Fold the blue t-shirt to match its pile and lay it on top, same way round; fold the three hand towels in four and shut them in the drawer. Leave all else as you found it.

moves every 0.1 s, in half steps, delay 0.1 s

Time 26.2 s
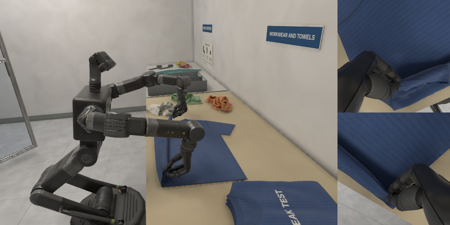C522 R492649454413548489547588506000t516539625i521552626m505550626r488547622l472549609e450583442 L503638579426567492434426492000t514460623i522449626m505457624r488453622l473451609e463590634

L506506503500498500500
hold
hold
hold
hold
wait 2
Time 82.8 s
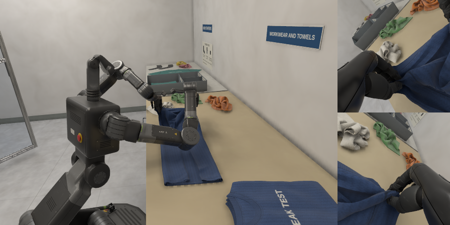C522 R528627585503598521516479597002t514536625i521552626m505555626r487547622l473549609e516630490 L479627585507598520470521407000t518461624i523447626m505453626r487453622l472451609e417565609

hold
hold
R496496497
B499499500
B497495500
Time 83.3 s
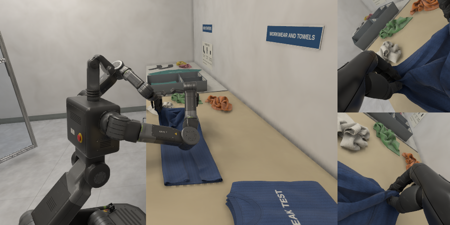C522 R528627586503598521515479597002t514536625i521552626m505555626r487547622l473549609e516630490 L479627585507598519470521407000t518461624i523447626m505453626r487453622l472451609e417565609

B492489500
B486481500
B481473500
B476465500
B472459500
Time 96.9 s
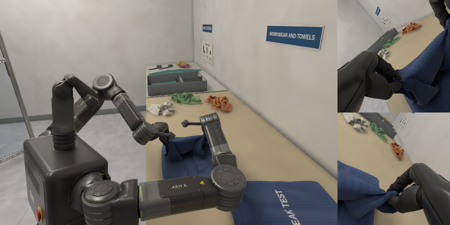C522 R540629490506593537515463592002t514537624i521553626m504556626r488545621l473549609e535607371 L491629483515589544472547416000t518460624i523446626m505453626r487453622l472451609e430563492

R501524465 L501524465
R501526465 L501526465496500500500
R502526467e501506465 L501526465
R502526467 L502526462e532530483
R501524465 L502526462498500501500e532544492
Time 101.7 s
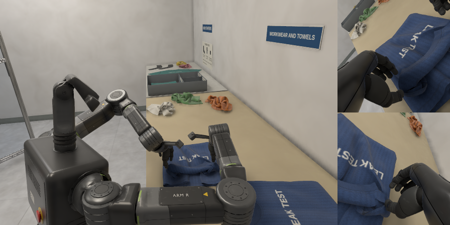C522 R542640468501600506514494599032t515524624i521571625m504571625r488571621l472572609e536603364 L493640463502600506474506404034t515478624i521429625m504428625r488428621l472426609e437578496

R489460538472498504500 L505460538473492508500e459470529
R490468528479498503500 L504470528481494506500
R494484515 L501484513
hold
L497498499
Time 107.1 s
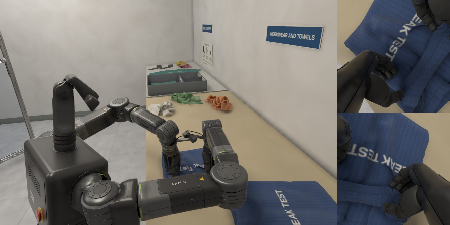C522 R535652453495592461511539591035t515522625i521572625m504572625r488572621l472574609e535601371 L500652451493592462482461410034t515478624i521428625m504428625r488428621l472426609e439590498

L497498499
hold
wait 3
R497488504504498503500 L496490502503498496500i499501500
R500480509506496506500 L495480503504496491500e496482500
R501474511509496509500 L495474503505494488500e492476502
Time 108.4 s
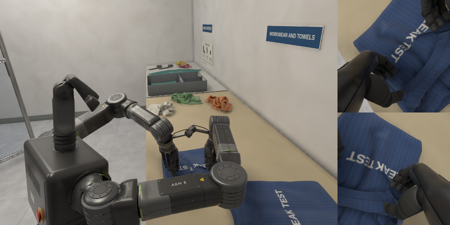C522 R537647458489594469499531595035t515522625i521572625m504572625r488572621l472574609e535602374 L499647453507595468486469406034t515478624i521428625m504428625r488428621l472426609e437585499

R505494513505492504500 L496496502503494494500
hold
L497496499
hold
hold
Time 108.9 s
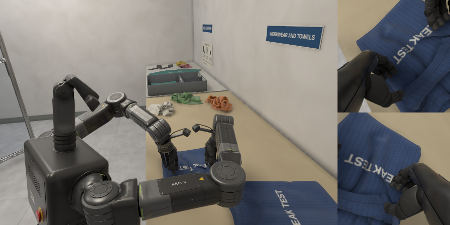C522 R538647460488595470495529596035t515522625i521572625m504572625r488572621l472574609e535603375 L499647453510595470488471405034t515478624i521428625m504428625r488428621l472426609e436585499

hold
R497506499 L498508501
R497516499 L498518501501498502500
R497522499501498497500e500506496 L500522500
R496520500 L500520500501498502500
R496518500503500496500 L500520500501498502500
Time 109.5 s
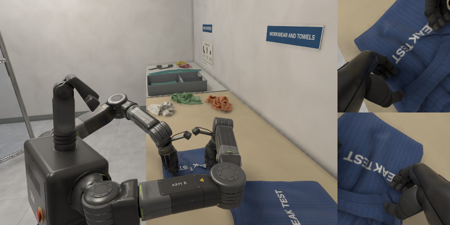C522 R538651460489595471495529596035t515522625i521572625m504572625r488572621l472574609e535604374 L499651453509595470489471405034t515478624i521428625m504428625r488428621l472426609e437587499

R496520500 L499522498501498502500
R497520499501500497500 L499520498501498502500
R497520499501498497500 L499520498501498502500
hold
L497508499
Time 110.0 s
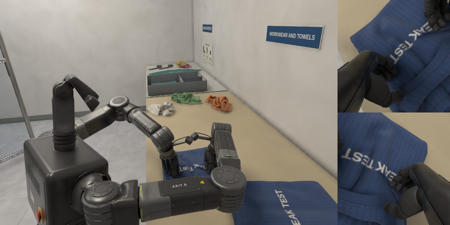C522 R538655460491596472495528596034t515522625i521571625m504571625r488572621l472574609e535606374 L500655453509596472492473404033t515478624i521429625m504429625r488428621l472426609e439589497

R499504498m500500501r500500501
Lr500500501
hold
Rm500501501r499501500 Li499499501m500498501
R499502498501500502500t500495500i501507500m500507501r499507500l500505500 L497506499503500501500t501506500i499492501m500491501r500493500l500494500
R499502498505500502500t500490500i501515500m500515500r499514500l500511500 L498506501507500501500t501514500i499484501m500484501r500486500l500489500
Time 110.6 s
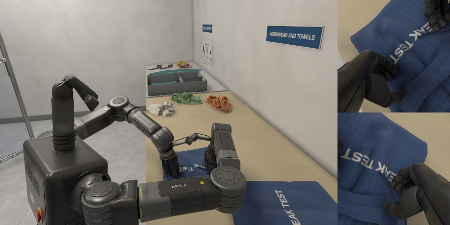C522 R538655460491596473495527596035t515521625i521571625m504571625r487572622l472575609e535607373 L500655453509596473492474404035t515479624i521429625m504429625r488427622l472425609e439589497

R498502501509500500500t500485500i501523500m501522500r500521499l500515500 L497506504509498500500t501521499i500476499m500476500r500478499l500485499
R498504505509500500500t500485500i500525499m501525499r500523499l501511500 L497506506507498501500t500522498i500473498m500473499r500477498l500487498
R498506508507500501500i500521498m501521499r500519498 L496508509504498500500t500510499i500476497m500477499r500482498
R498508508m500514499l500503499 L497510511504498500500t499500500i500483497m500483499
R498508505503500501500 L496510509504498500500i500490498m500490500
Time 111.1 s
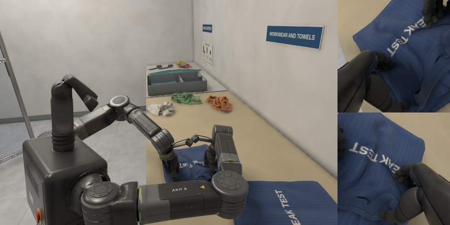C522 R538655461491598481495519598081t515503625i521599624m505599623r488600620l473590609e535608371 L500655454510598481492481402084t515500624i521401624m504402623r488399620l472407608e441588495

R498506505503500501500t500505500i500497501m499499501r500493501l500501500 L496510509503498501500t500493501i500506501m500502502r500507501l500504501
R497506504503500501500t501515500i499488502m499492502r500489502 L496508509503498501500t501487501i500515503m499509503r500514502
R497506506503500501500t501525498i499482502m499489502r500490502 L497508506503498501500t501482500i500518502m499511502r500514501l500504501
R497506504t501525497i499482501m500490501r500493501l500498500 L496508505t500488500r500510501l500503501
R499506503500500500500t501513497i500487499m500491500r500491500l500494501 L496508502500498500500t500495500i500509500m499506501r500508500l500505500
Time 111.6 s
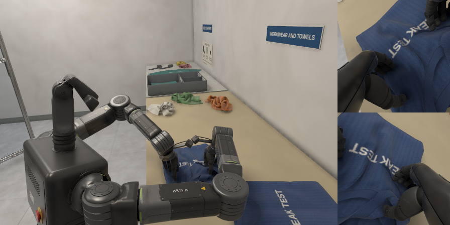C522 R538655463490598486495514599047t516525623i521585626m504589625r488590622l473590609e535609370 L500655457510598486494487401055t516483624i521414625m505412624r488413621l472412609e441587494

R498504501502500499500t500503499i500491499m500491500r500489500l500490500 L495506503500498500500i500508500m499506501r500508500l500508500
R497504504503500501500t500498501i500493499m500491500r500488500l500489500 L496506502501498502500t500501500r500507500l500507500
Rt499496501i500496500r500491500l500492500 Lm500503501r500506500l500505500
Rr500494500l500495500 L496506500498500501500i500503500m500502501r500505500l500504500
Rm500498500r500495500l500496500 Li500503500
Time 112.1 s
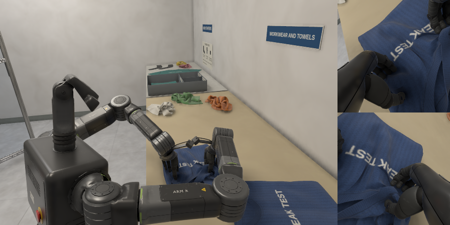C522 R538656464490599488495512599036t516526623i521575625m504578625r488575622l473576609e535610370 L500656458510599488495489401049t515483625i521420625m504419625r488424622l472422609e442587494

Rt500498501 Ll500502500
Rt500497501m500499501 Lm499501501r500502500
Ll500501500
Li500502500m500501500l500501500
Rm500499500l500499500 Lm500501500
Ri500501500 Ll500501500
hold
hold
hold
Rt500499500 L496504497r500501500
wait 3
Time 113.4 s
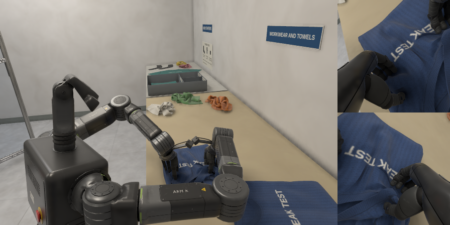C522 R538656464490599488495512599039t515522624i521575625m504578625r488572622l473573609e535610370 L500656458510599488495488401047t515483625i521422625m504421625r488428622l472425609e441587494

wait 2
R498500505488500500500
R497500511478500498500t500494501i500506501m500504501r500505501l499506500
R497498511476500497500t499480502i500518502m500517502r499519502l500515499
R497496506478498498500t500472500i501527500m500527501r500525501l499524496
R498500501481498499500t500473497i501526497m500524500r500528499l500524493
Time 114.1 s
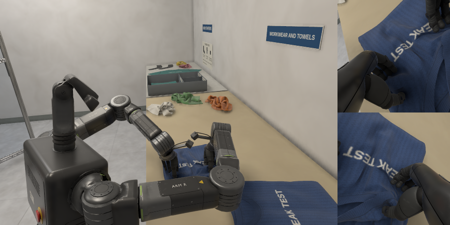C522 R538654465491596475495525597071t515504626i521589628m504590626r487587624l472589608e534607378 L500655458510599488495488401047t516483625i521422625m504421625r488428622l472425609e441587494

R496504497484498500500i501521495m499522498r500525496
R499508494491498500500t500492498i500514495m499518498r500519495
R498510492498498501500m499516498r499514496l500502499
R499512489501498502500i500506497m499513498r499508497 Li500502500
R499512489501498502500i500502499m499511498r499504499
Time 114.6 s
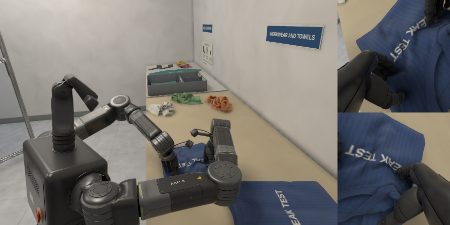C522 R538653464492596473493527596096t515487623i521612622m504608625r488614619l472604602e534606378 L500656458510599488495488401047t516483624i521422625m504421625r488428622l472425609e441587494

R499510489501498502500i500497501r499501500 Ll500501500
R498510492501498502500i500496501r499498501
R498508492500498500500i500496502m499506500r499496501e501498490
R497508490500498500500m499505500r500495502
R499506489500498500500m499503500r500495502 Lm500500501
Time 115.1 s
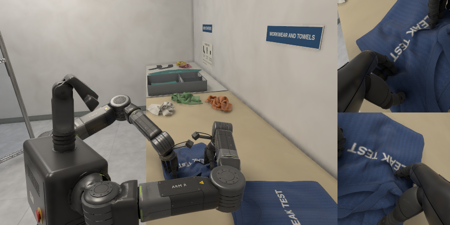C522 R538654463492597477492523597096t515487623i521606624m504612624r487613620l472604602e535607375 L500656458510599488495488401046t516483624i521423625m504421625r488428622l472426609e441587494

R499508489501498502500m499501500r500495501
R499506489m499499501r500496501
R499506489498498501500m499497501r500497501
R499504489498496501500i501498501m499495502
R500504488m499494502
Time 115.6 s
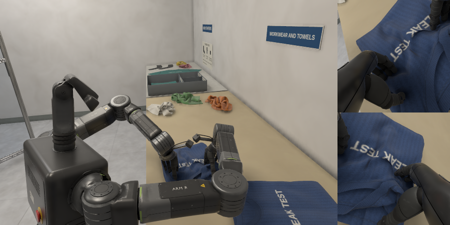C522 R539654461492598480489519598096t515488623i521607624m503613624r487607622l472604602e535608371 L500656458510599488495488401046t516483625i521423625m505422625r488428622l472426609e441587494

R500504488500498500500m500493502r500499500
R500504491500498500500m500493501
R500504491m500493501r500501500
R500504491498498501500i500499500m500493501
R499502489500498500500
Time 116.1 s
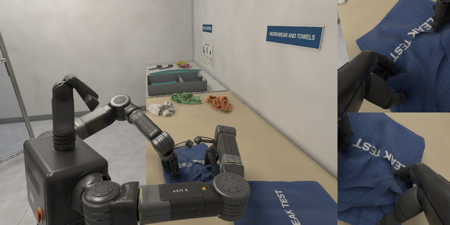C522 R539654459492598482488517598096t515488623i522605625m504608625r487606622l472604602e535608368 L500656458510599488495488401046t516483625i521423625m505422625r488428622l472426609e441587494

R500502491500498500500i499500500m500494502r500501499
R499502494498498501500
R498502496i499500500
hold
R499502498497498499500m500496500
hold
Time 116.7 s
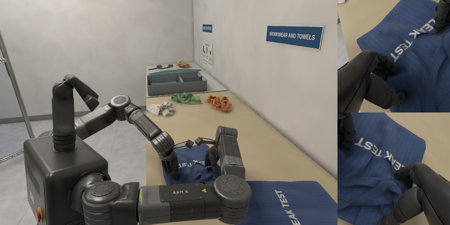C522 R539654458492598483486516598096t515488623i521605624m504606626r487607621l472604602e535609367 L500656458510599488495488401046t516483625i521423625m505422625r488428622l472426609e441587494

Ri500501499
Rm501498500
hold
Rm501499500
Ri500499500
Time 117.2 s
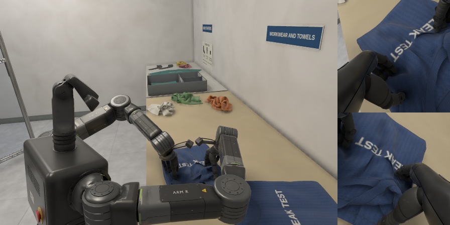C522 R540654458492598483486516598096t515488623i521605623m504605625r488607621l472604602e535609367 L500656458510599488495488401046t516483625i521423625m505422625r488428622l472426609e441587494

Ri500497501m500499501
Ri500495502m500499501
Ri500493502
Ri500494502m500500501
Ri500494501
Ri500495501
Rt500509502i500493502m500497500r500495501l500498501
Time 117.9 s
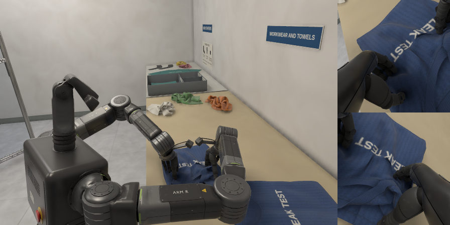C522 R540654458492598483486516598096t515488623i521598626m504605626r488607621l472604602e535609367 L500656458510599488495488401046t516483625i521423625m505422625r488428622l472426609e441587494

R499494498498500501500t500514501i500493500m500492499r500490501l500494503
R499484498t500516501i500491499m500489499r500487500l501492504
R500478500t500512500i500495499m500489500r500489500
R499474503500502500500t500512500i500493499m500488500r500489500l500494503 Lr499501500
R497474504t500512500i500490500m500488500r500488500l500491503
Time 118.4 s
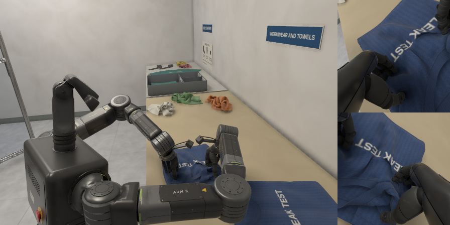C522 R540652458492598482486516598070t515506624i521588626m504593625r488593622l473596606e535607367 L500656458510599488495488401046t515483625i521423625m505422625r488428622l472426609e441587494

R501474502502502499500t500505500m500488500r500488500l500488503
R513472507504502500500t500503500m500495500r500495500
R528470510505504502500t500502500m500495500r500496500l500495500
R534470511505504502500t500503500i500497500m500499500l500496500
R535470513506504499500t501514498i500492499m500496499
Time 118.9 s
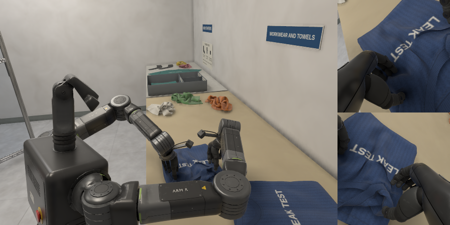C522 R544645459491599485488513598049t515515624i521578626m504580625r488580622l472583609e535605369 L500656458510599488495488401046t515483625i521423625m505422625r487429622l472426609e441587494

R532470512506504499500t500502500i500499500m500499500r500499500l500498500
R529472511507504501500t500497500i500503500m500499500
R519482506
R506490503502502499500
R498496501
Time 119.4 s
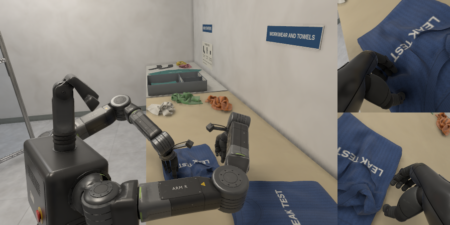C522 R551639462490599490491509599047t515516624i521577626m504578625r488579622l472580609e535604371 L500656458510599488495488401046t515483625i521423625m505422625r487429622l472426609e441587494

hold
hold
L496498497498502501500r500498500l500499500
L496486497t500504500i500496500m499496500r500493500l501496501e497488499
Re500494500 L496476497501504502500t500507500i500492500m499493500r500487500l501489501
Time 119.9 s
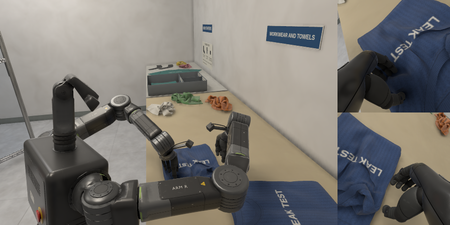C522 R551639462490599490492509599047t515516624i521578626m504578625r488579622l472580609e535604371 L500655458510599488495488401047t515484624i521422625m504421625r487426622l472424609e441586494

L497472499501504502500t500508500i500492500r500488500l500488500
L497470499501504502500m500496500l500492499
L498468501501504502500
R495500498 L504470511503512501500
R490500499 L513478532504522503500
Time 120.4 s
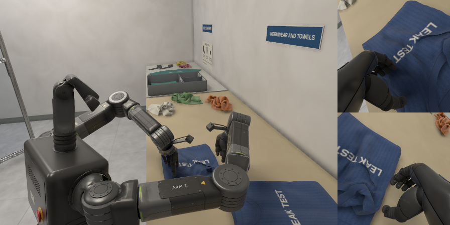C522 R551639462490599490491509599047t515516624i521578626m504578625r488579622l472580609e535603371 L500648458507599489489490401062t515492625i521415625m504415625r487414622l472412609e440582494

R488500500502502499500 L519482547504530503500
R487502501 L521482550505532502500
R488502500502502499500 L520482548505532502500
R488500500502502499500 L519482547506532503500e478492519
R488500500504502498500 L520482548505534504500e478494519
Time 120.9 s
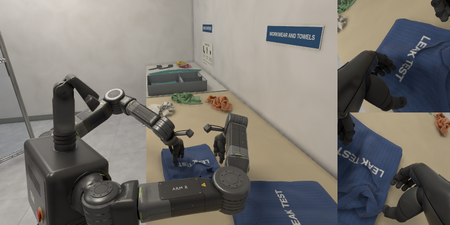C522 R549640462491599492493507599047t515516624i521578626m504578625r488579622l472580609e535604369 L505644470502600492463493407062t515492625i521415625m504415625r487414622l472412609e434580500

R486500499 L520480548504534503500e477494520
R486500499502502499500 L520482548504532503500
R488500500502502499500 L520482548505532502500
R487500501502504499500 L521488543504532500500
R483502498504504500500 L525498537504532498500
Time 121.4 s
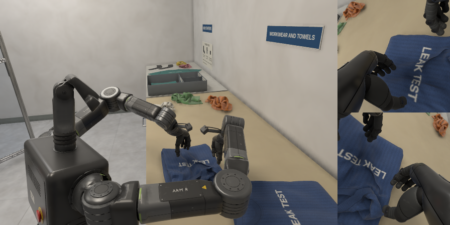C522 R546641462492599494495506600047t515516624i521578626m504578625r488579622l472580609e536604366 L511640482497600496438495422062t515492625i521415625m504415625r487414622l472412609e428580505

R478504498 L524506532504530498500
R480504497502504499500 L525508529503528496500
R479506500502504499500 L525508529501528497500
R478506498504504498500 L525508529501528497500
R478506498504504498500 L525508529503530496500e495514507
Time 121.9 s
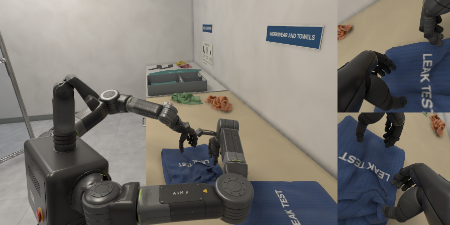C522 R541643462492600497498503600047t515516624i521578626m504578625r488579622l472580609e536606363 L518642490497600498420497440062t515492625i521415625m504415625r487414622l472412609e426585508

R480504497504504498500 L525506529502530495500e493514508
R478504498503504501500 L524506530503528496500e499524507
R478506498503504501500 L524510530501528497500e501528506
R484508500502502499500 L520512523501522497500
R493514499 L508518511
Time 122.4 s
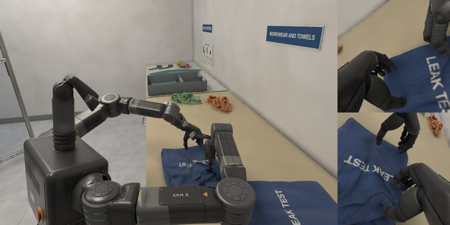C522 R537644461493600500502500600047t515516624i521578626m504578625r488579622l472580609e536606360 L525645498500600500408500462062t515492625i521415625m504415625r487414622l472412609e426589509

R496518500 L498526501
R497520499 L497528499
R497518499 L497526499
R497518499 L497526499
R497518499 L497526499
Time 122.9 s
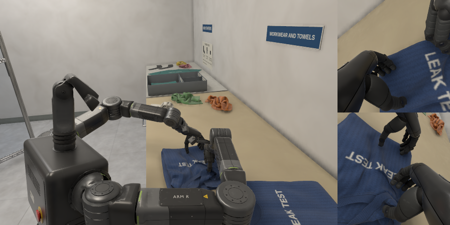C522 R537650461493600500502500600047t515516624i521578626m504578625r488579622l472580609e536609360 L525652498500600500407500462062t515492625i521415625m504415625r487414622l472412609e426593510

R497520499 L497526499
R498514501 L497520499
hold
hold
hold
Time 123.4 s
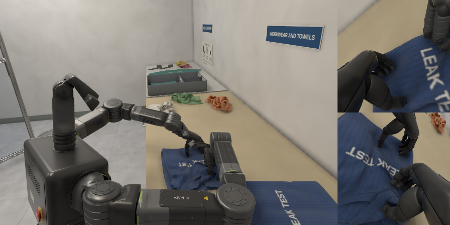C522 R537653461493600500502500600047t515516624i521578626m504578625r488579622l472580609e535610360 L525656498500600500407500462062t515492625i521415625m504415625r487414622l472412609e426596510

R497500499 L496504500
L496510502
R496500497 L496510502
R497498499
Lm500500501r501500500
hold
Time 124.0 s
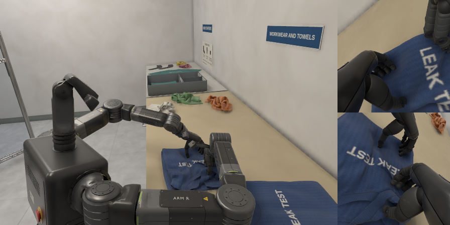C522 R537653461493600500502500600047t515516624i521578626m504578625r488579622l472580609e535610359 L525657498501600500407501462062t515492624i521415625m504415625r487414622l472412609e426596510

Lt499500500
L497504499
R497498499t500504500i500496500m500496500r500496500l500497500
R498498496t500505500i500495500m500495500r500495500l500496500 Li499500500r500499500
R499498494i500495500m500495500r500495500l500496500 L496504500
R498496492t500504500i500494500m500495500r500495500l500496500
R496496493t500503500i500494500m500495500r500495500l500496500
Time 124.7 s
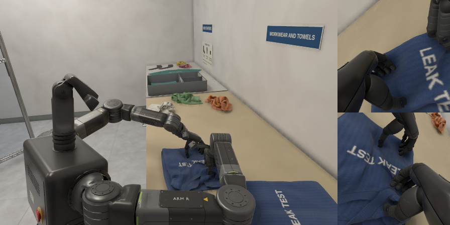C522 R537654460493600500502500600036t515521624i521572626m504572625r488573622l472575609e535611358 L525657498501600501407501462062t515492624i521415625m504415625r488414622l472412609e426596510

R497496495t500503500i500494500m500495500r500495500l500495500
R497498495t500503500i500494500m500495500r500495500l500495500
R498498492t500504500i500494500m500495500r500495500l500495500 Lm501499500r499500500
R498498492i500494500m500495500r500495500l500495500
R499498494t499504500i500494500m500495500r500495500l500495500 Li500499500
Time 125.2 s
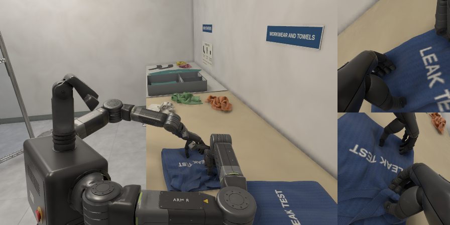C522 R537653458493600500502500600023t516526624i521562626m504564625r488565622l472568609e535611357 L525657498501600501407501462062t515492624i521415625m504415625r487414622l472412609e426596510

R497498495t499504500i500494500m500495500r500495500l500495500
R496498493t500504500i500493499m500495500r500494500l500494500 Li501500500
R498496492t500504500i500493499m500495500r500494500l500494500
R498498492t500505500i500494500m500495500r500494499l500494500
R499498494t500505500i500495500m500495500r500493499l500494500 Lt500500499m500499501
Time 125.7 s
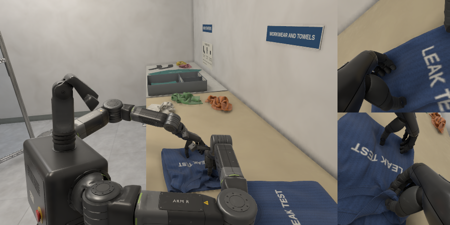C522 R537653456493600500501500600009t515532624i521554626m504557626r488557622l472559609e535611355 L525657498501600501407501462062t515492624i521415625m505414625r487414622l472412609e426596510

Rt500505500i500494499m500495500r500494500l501494500
Rt500505500i500494498m500494500r500495500l501494500 Lr501500500
Rt500506500m500494500r500495500l500494500 Lm499499500
Rt500507499m500494499r500496500 Lt500500501i499499500
Rm500497498r500497500
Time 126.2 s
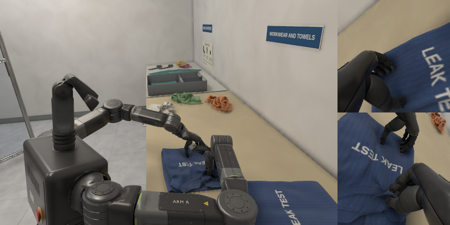C522 R537653456493600500502500600002t515534625i521552626m504551627r487549622l472550610e535611355 L525657498501600501407501462062t515492624i521415625m504414625r488414622l472412609e426596510

Rt502520493i499488495m501493496
Rt504532486i498481492m501490495
Rt505538481i497477489m501488493 Lr499500500
hold
hold
Lt501500500
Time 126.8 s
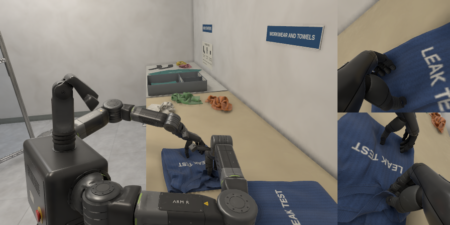C522 R537653456493600500502500600000t515536625i521552626m503551626r487547622l472549610e535611355 L525657498501600500407501462062t515492625i521414625m504414625r487414622l472412609e426596510

Li501500500
hold
Lm501499501
hold
R497492495504500500500 Lt500501500
R500486488509500500500
R502482483513502499500t505537481 Lr501500500
R502480483513500499500e497494465
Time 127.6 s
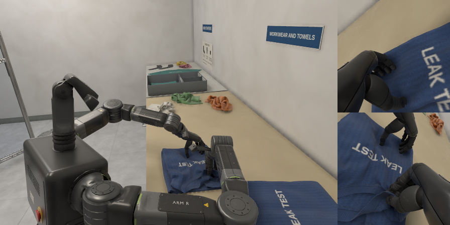C522 R537652455493600504502496600000t515536625i521552626m503551626r487547622l472549610e535611350 L525657498501600501407501462062t515492625i521415625m504415626r487414622l472412609e426596510

R502480483513500499500 Le504498498
R502480483513500499500 Lm499499500
R502486483511500499500 Li499500500r499500500
R503494480509500500500
R505500479509500500500 Lt499500499
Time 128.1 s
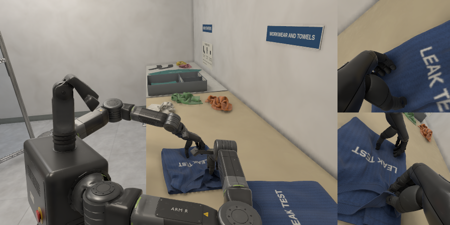C522 R538648451494599515502485599000t515536625i521552626m503551626r488547622l472549610e533610342 L525657498501600501407501462063t515492625i521414625m504414625r488414622l472412609e426596510

R505502477509500500500
R504502477509500500500
R505500479507500501500
R505502479507500501500 Li501500500
R505500479509500500500 Lt500500501
